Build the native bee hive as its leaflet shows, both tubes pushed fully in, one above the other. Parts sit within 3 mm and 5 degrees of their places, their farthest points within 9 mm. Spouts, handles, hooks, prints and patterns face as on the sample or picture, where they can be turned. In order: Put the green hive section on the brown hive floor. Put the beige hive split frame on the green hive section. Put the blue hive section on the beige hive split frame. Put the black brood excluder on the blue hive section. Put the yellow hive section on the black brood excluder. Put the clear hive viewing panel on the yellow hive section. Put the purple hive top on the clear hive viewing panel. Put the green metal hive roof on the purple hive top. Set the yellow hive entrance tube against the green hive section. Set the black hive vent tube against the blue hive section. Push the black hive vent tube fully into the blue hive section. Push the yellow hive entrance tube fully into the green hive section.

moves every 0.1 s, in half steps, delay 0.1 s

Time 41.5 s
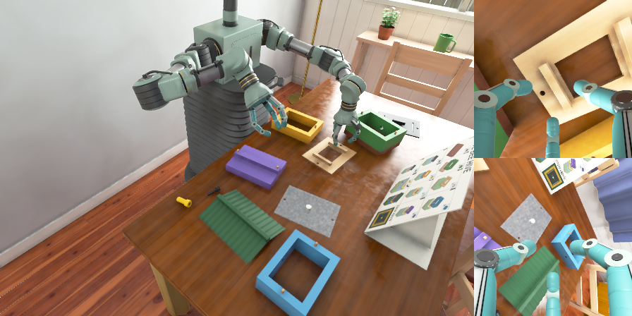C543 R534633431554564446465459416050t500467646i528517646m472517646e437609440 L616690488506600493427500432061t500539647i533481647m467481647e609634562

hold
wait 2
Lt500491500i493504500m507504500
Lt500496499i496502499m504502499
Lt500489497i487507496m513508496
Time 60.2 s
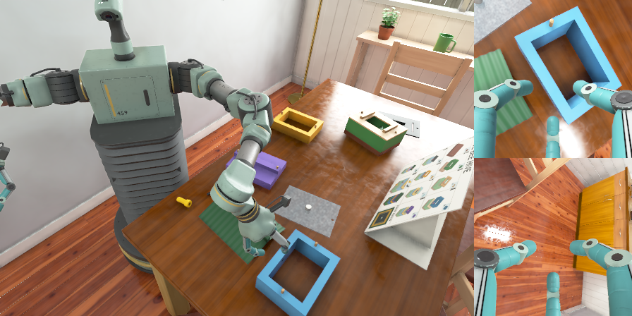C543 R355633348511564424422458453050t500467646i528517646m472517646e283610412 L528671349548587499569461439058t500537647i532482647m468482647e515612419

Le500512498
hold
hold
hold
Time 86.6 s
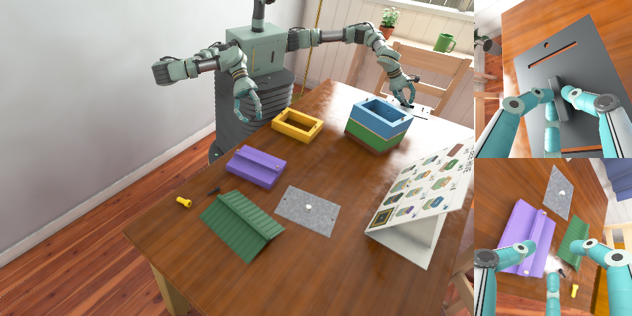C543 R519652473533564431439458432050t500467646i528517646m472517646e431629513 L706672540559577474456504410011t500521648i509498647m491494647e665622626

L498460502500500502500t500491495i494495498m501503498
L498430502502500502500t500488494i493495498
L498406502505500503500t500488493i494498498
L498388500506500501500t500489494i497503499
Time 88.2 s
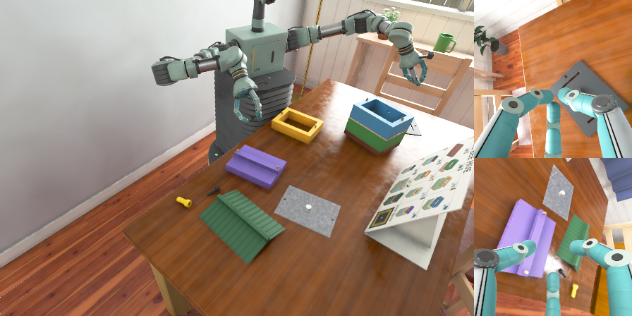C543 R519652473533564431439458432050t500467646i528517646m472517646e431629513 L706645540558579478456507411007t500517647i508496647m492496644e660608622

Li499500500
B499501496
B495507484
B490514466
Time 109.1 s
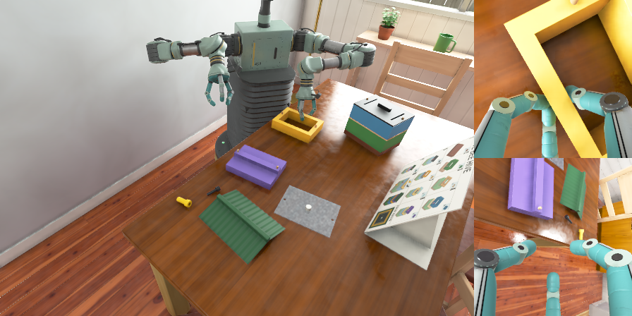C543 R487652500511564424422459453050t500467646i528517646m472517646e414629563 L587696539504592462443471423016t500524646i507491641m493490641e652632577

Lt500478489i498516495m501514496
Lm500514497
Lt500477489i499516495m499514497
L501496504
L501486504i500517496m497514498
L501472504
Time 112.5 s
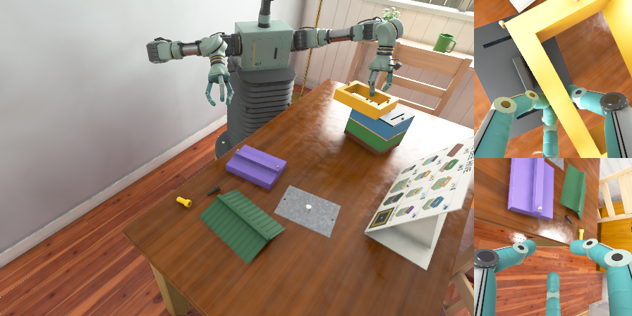C543 R487652500511564424422458453050t500467646i528517646m472517646e414629563 L654646514496593465424474441016t500525646i507492642m492491642e666611602

L634500517500514498500
L612510516500512498500
L583516513
L550514510
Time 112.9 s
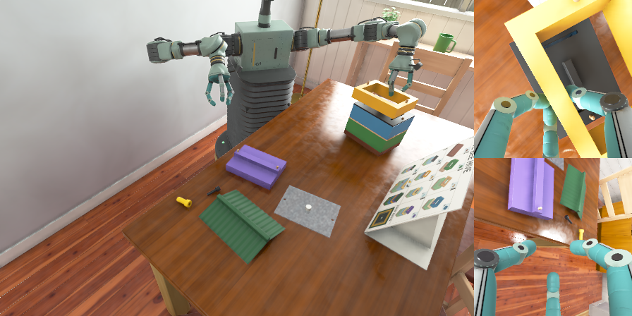C543 R487652500511564424422458453050t500467646i528517646m472517646e414629563 L673648516494594466420475446016t500525646i507492642m492491642e668613604

hold
L507498503
hold
hold
hold
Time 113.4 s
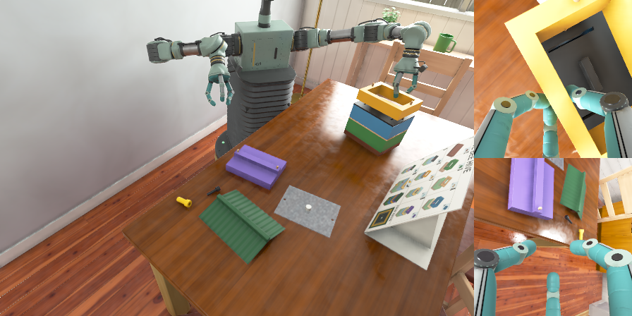C543 R487652500511564424422458453050t500467646i528517646m472517646e414629563 L676649516495594466419476446016t500525646i507492642m492491642e668613604

hold
L496494503
L494494503
hold
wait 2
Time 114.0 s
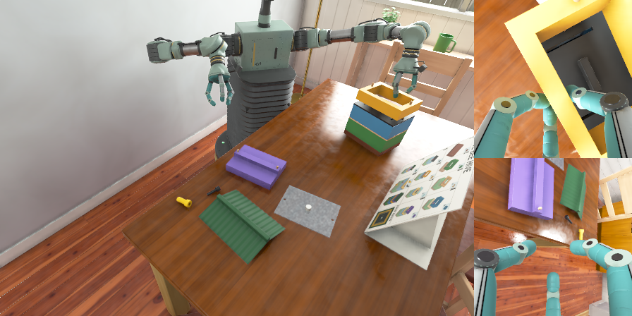C543 R487652500511564424422458453050t500467646i528517646m472517646e414629563 L676649516495594466419476446016t500525646i507492642m492491642e668613604

L499494504500502502500
L498498502
L498504502
L498508502502502502500
L500510502502504502500
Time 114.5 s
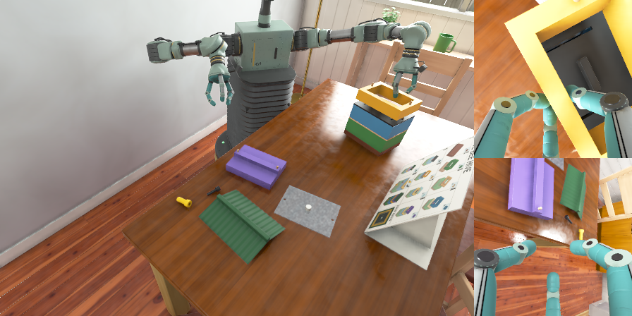C543 R487652500511564424422458453050t500467646i528517646m472517646e414629563 L676650516494594466419476447016t500525646i507492642m492491642e668614603

L500510502
L498510502
L498510502
L499510504
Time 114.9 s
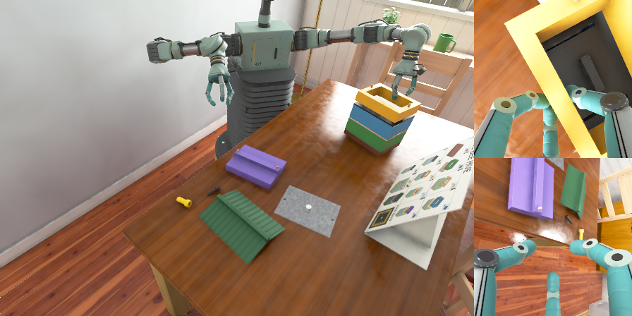C543 R487652500511564424422458453050t500467646i528517646m472517646e414629563 L676652516493594468418476448016t500525646i507492642m492491642e668615603

L499510504
L499512504
L498512502
hold
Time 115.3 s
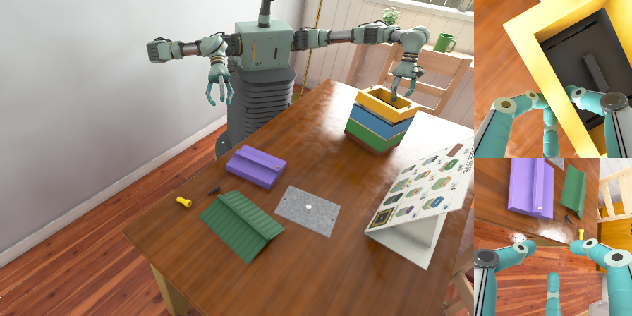C543 R487652500511564424422458453050t500467646i528517646m472517646e414629563 L676654516493594467418476448016t500524646i507492642m491491643e669616603

L496504503500500500500
hold
hold
hold
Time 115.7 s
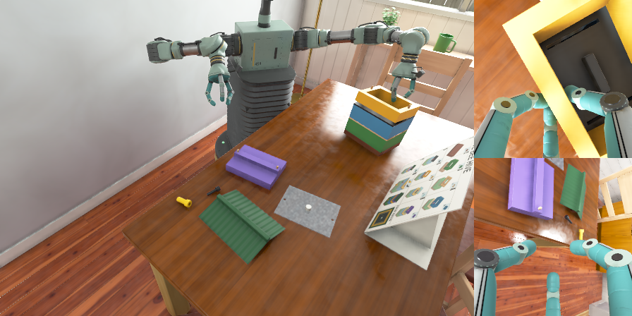C543 R487652500511564424422458453050t500467646i528517646m472517646e414629563 L676655516494594467418476448016t500524646i507492642m491491643e669616604

L496504503502500500500
L496502501505500493500
L494502499510502486500
L494502499508502487500
hold
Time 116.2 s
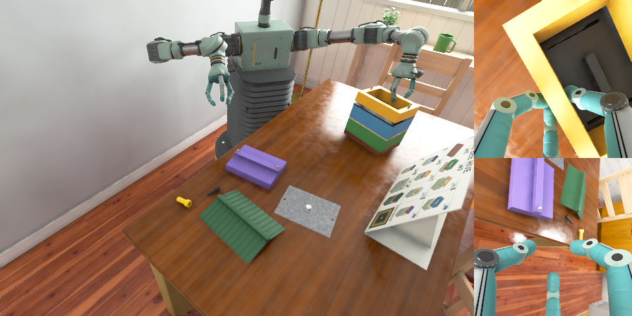C543 R487652500511564424422458453050t500467646i528517646m472517646e414629563 L676654516497595469417481447016t500524646i507492642m491491643e668615602

L496502503503500495500
hold
hold
hold
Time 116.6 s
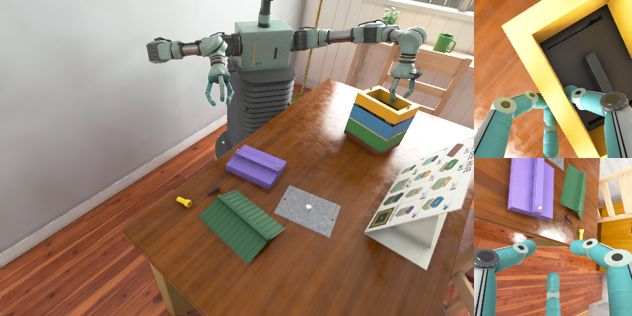C543 R487652500511564424422458453050t500467646i528517646m472517646e414629563 L676654516500596471417484447016t500524646i507492642m491491643e667614602

hold
L496502503503502495500
hold
hold
L498502502502500498500
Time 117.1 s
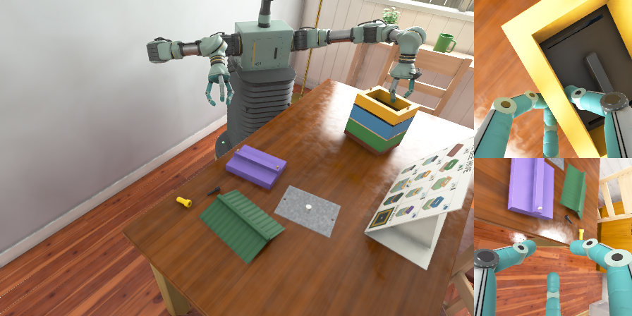C543 R487652500511564424422458453050t500467646i528517646m472517646e414629563 L675654516502596472416486447016t500524646i507492642m491491643e667614601

L498502502
hold
hold
L500504502502500498500t500488495i500507498m500506499
L501502504t500501500i499500500m501500500
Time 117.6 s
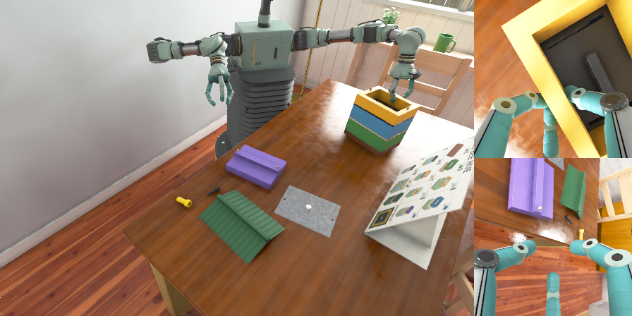C543 R487652500511564424422458453050t500467646i528517646m472517646e414629563 L675654516503596472416487447016t500524646i507491642m491491643e667613601

Lt500502500i501499500m499499500
Lt500503500i503499500m497499500
L503500506t500503500i504498500m495499500
L503496506t500508500i514494502m486494502
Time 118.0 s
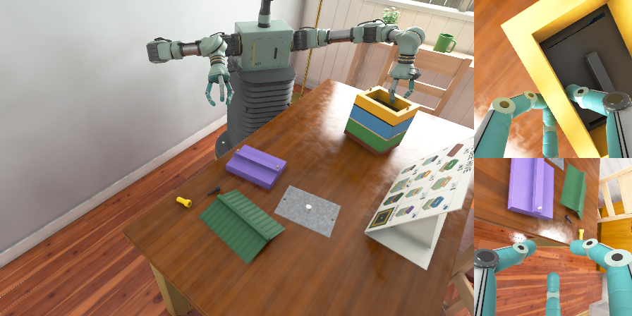C543 R487652500511564424422458453050t500467646i528517646m472517646e414629563 L676655516503596473416488447021t500527646i509490642m489490643e667613601

L499488504t500510501i517493504m484493503
L495476505t500507501i516494504m486494503
L493460505t500501500i511497502m491497502
L495442509t500498500m495499501
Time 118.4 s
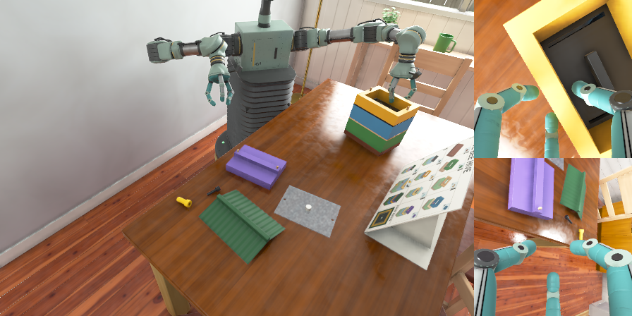C543 R487652500511564424422458453050t500467646i528517646m472517646e414629563 L675652517503596473416488447049t500536647i526483646m474483646e666612601

L496424513499494496500
L494412515500486490500i502500500m498500500
L494412513499478482500
L494418511498472478500
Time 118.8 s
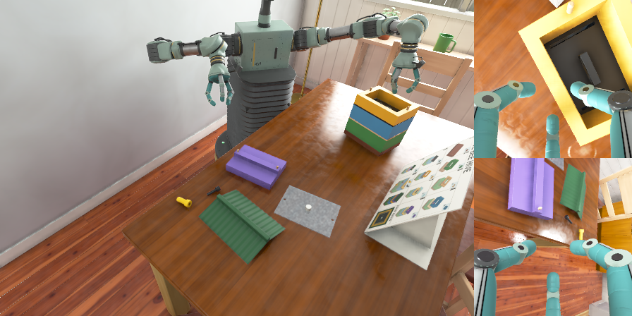C543 R487652500511564424422458453050t500467646i528517646m472517646e414629563 L675640518509596473419491442051t500534646i529483646m471483646e663605601

L495434507498472478500
L495450505497478482500
L498470502498486488500
L498484502499492494500
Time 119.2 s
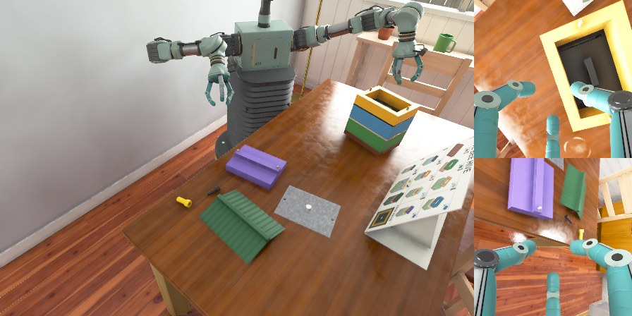C543 R487652500511564424422458453050t500467646i528517646m472517646e414629563 L675631519522594474427499432052t500534646i529483646m471483646e660599601

L501492504
hold
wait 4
L502500502
hold
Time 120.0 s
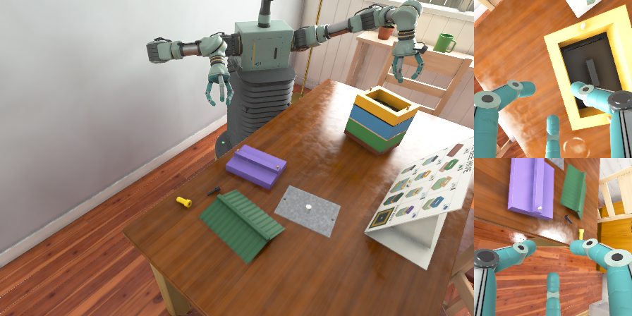C543 R487652500511564424422458453050t500467646i528517646m472517646e414629563 L675631519524594475428500431052t500534646i529483646m471483646e659598601

hold
hold
hold
B502497498
B509489492
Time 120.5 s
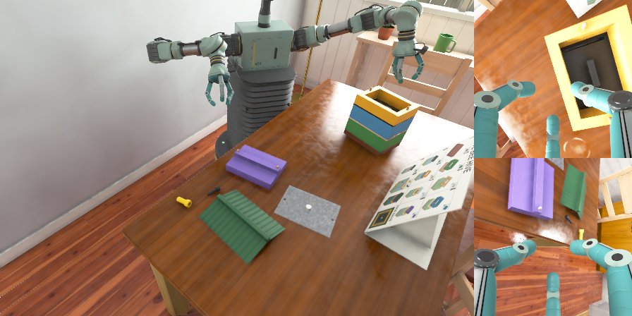C543 R487652500511564424422458453050t500467646i528517646m472517646e414629563 L675631519524594475428499431052t500534646i529483646m471483646e659598600

B519477483
B529466475
L486498490 B535458470
B538454467
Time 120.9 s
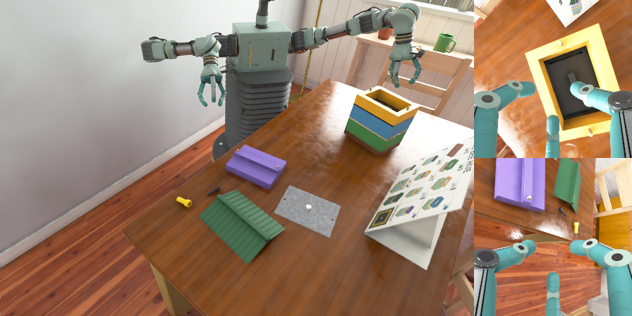C543 R472652492507564424420458457050t500467646i528517646m472517646e399629558 L661631501522594473424499435052t500534646i529483646m471483646e646598579

B536455468
B532460471
B525469477
B516481485
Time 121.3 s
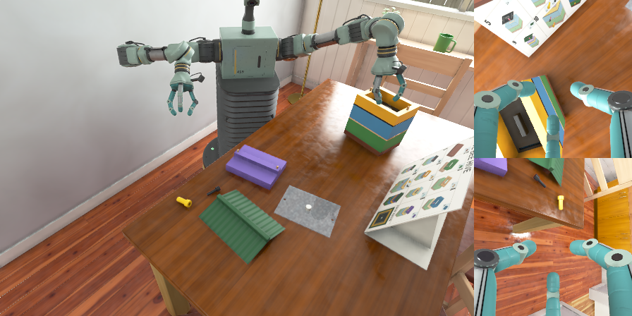C543 R443653480501565424416459464050t500467646i528517646m472517646e379629553 L632631472520594472419500442052t500534646i529483646m471483646e628598554

B507492493
B509493494
B519485487
B531474478
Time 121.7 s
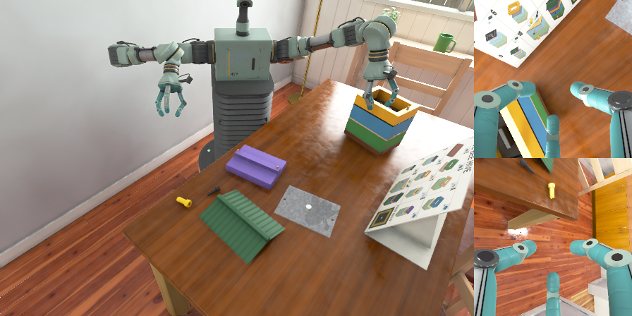C543 R437651479498564423416458467050t500467646i528517646m472517646e374628551 L626631466518594470417499444052t500534646i529483646m471483646e622598546

B540465471
B545461468
B545461468
B540465471
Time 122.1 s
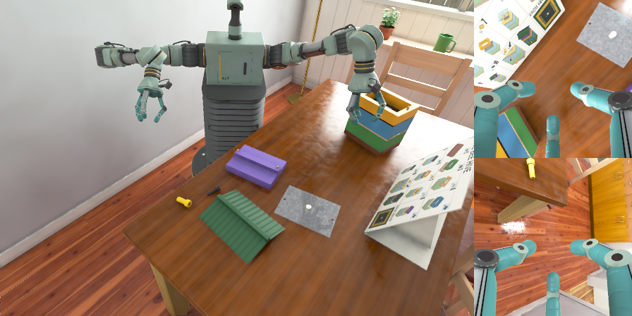C543 R408653464491565425412459475050t500467646i528517646m472517646e355629545 L594632433517594470412500452052t500534646i529483646m471483646e601598517

B532472476
B521482484
B509492493
hold
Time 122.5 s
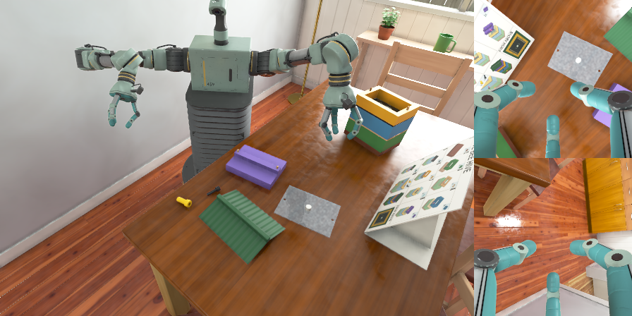C543 R393653459488565425411459479050t500467646i528517646m472517646e344628543 L578631419515594469410500457052t500534646i529483646m471483646e590598503

hold
hold
hold
hold
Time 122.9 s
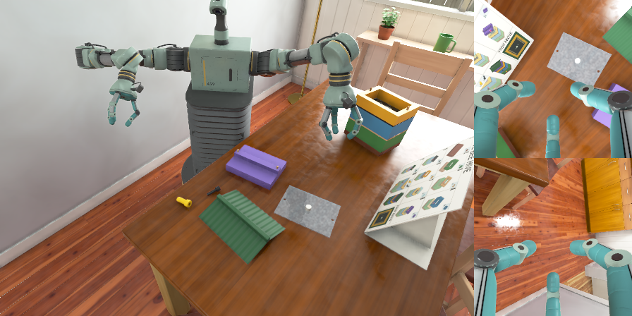C543 R395652460487564424412458479050t500467646i528517646m472517646e344629543 L580631421514594468410499457052t500534646i529483646m471483646e590598503

hold
hold
hold
hold
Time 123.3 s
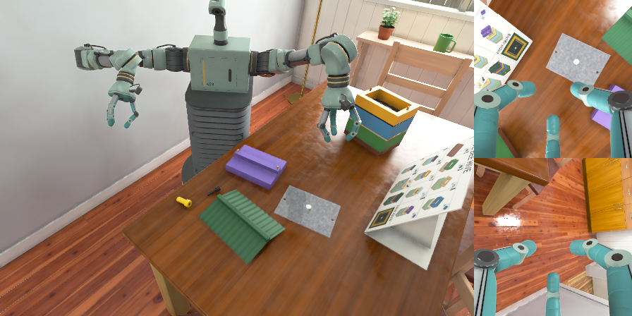C543 R394652460488564425411458479050t500467646i528517646m472517646e344629543 L579631420515594469410500457052t500534646i529483646m471483646e589598503

hold
hold
L496514499t500492500i493504500m507504500
L493536495500498498500t500497499i497501499m503502499
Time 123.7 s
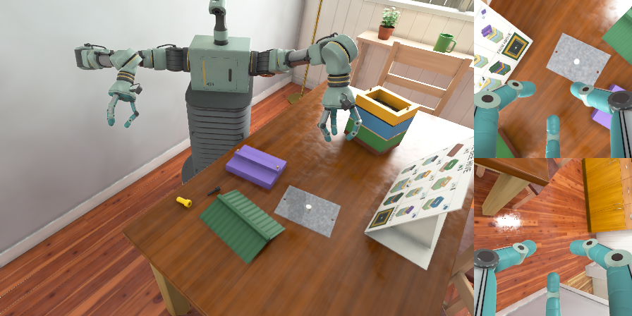C543 R394652460488564425411458479050t500467646i528517646m472517646e344629543 L579631420515594469410500457052t500534646i529483646m471483646e589598503

L486566486t500490497i488507496m512507496
L481590481497496496500t500496500i496502500m504502500
L476610476497496496500t500498501i498501501m502501501
L474620474495494497500t500499502i500500502m500500502
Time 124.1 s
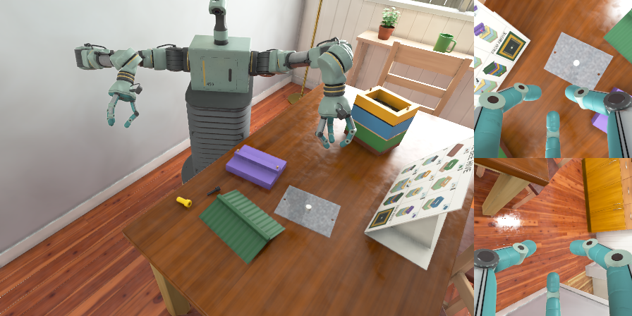C543 R394652460488564425411458479050t500467646i528517646m472517646e344629543 L577642417516593469411501455033t500525645i521488645m479488645e591605500

L473626472497494496500t500495499i494504498m507504498
L473626472497494496500t500486494i482510491m518510491
L473628472497494496500t500497499i497502499m503502499
L473626472497494496500t500504502i505497503m494497503
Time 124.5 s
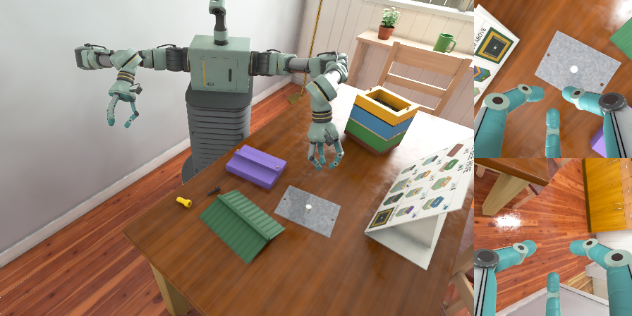C543 R394652460488564425411458479050t500467646i528517646m472517646e344629543 L572664412520593468412502452011t500516643i511494641m490494641e590615495

L475624474495496497500
L482618475495496497500
L489600480
L495576485498498498500
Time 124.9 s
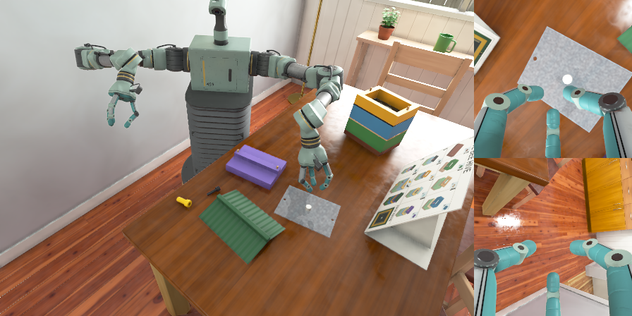C543 R394652460488564425411458479050t500467646i528517646m472517646e344629543 L569682408523592467414503450031t500523646i520489646m480489646e588625490

L499546492
hold
hold
hold
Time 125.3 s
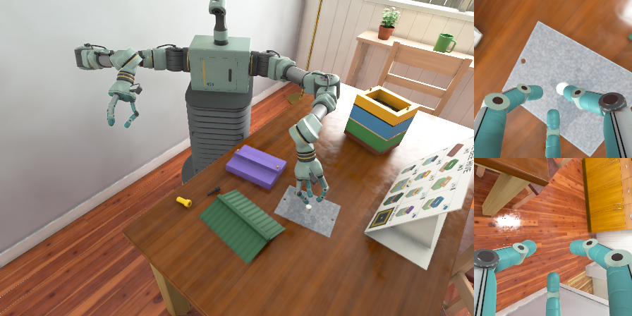C543 R394652460488564425411458479050t500467646i528517646m472517646e344629543 L569690406523591467414503449031t500524647i520488646m479488646e587629489

hold
Lt500511500i494503501m506503501
Lt500513500
Lt500513500i494503501m506503501
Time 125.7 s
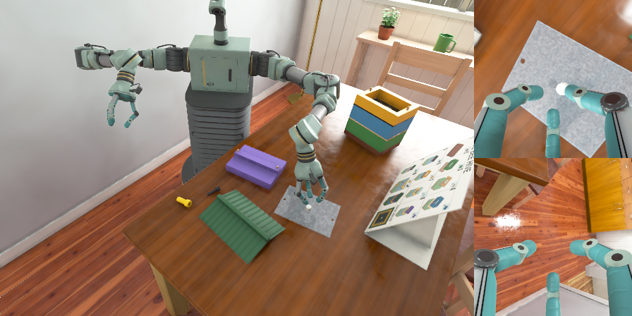C543 R394652460488564425411458479050t500467646i528517646m472517646e344629543 L569690406523591467414503449032t500532647i517490647m483490648e587629489

Lt500508500i494504501m506503501
Lt500504500i493504500m507504500
Li493504499m508505499
hold
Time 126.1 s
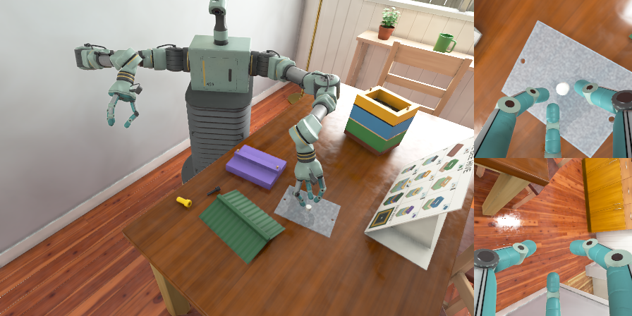C543 R394652460488564425411458479050t500467646i528517646m472517646e344629543 L569690406523591467414503449026t500539647i510494648m490494648e587629489

Li497502499
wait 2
L502510502
L506520499
L508532497
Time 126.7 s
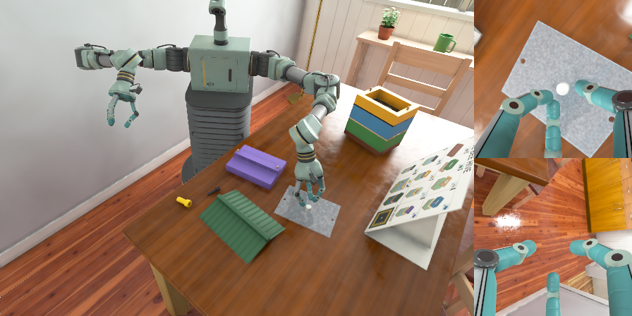C543 R394652460488564425411458479050t500467646i528517646m472517646e344629543 L569691406523591467414503449022t500540647i508496647m493496647e587630489

L507532495
L506532497
L504526497
L504516499
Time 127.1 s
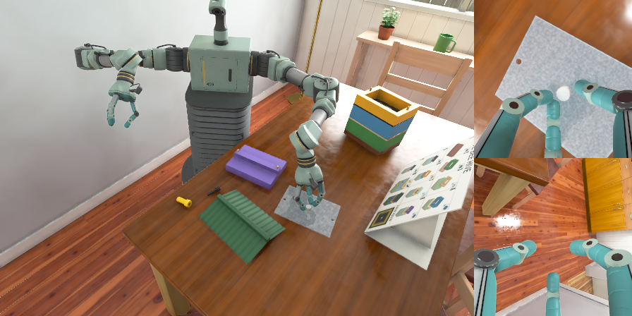C543 R394652460488564425411458479050t500467646i528517646m472517646e344629543 L570696405523591467414503449022t500540647i508496647m493496647e587633488

hold
hold
Lm499499499
Lm499498499
Lm498497500
